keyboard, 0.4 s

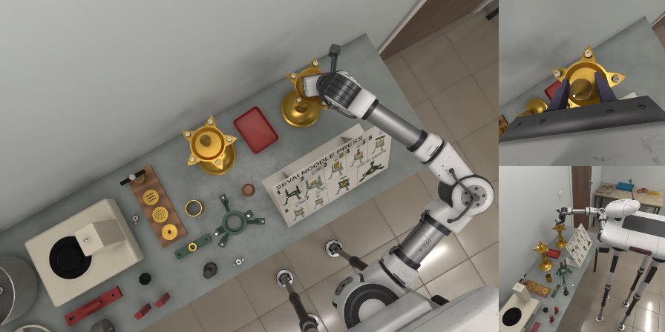R 184 980 355, -12 88 46, 98 3 19, 46. Base. Camera 2056, 0 99 10, 100 0 0

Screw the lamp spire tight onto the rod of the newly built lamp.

> d1 f1 s4 k13 l3
